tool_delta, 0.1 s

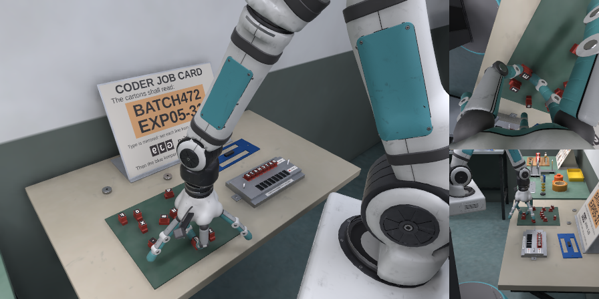R -29 579 499, 0 100 0, -31 0 95, 85, tips 0 -17 147, 112 -36 129, 10 14 149, -69 95 129, -112 -36 129. Camera 604, 3 55 84, 100 -6 0

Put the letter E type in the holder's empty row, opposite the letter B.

R500500500500500500498t500500500i500500500m498496498r500500500l500500500
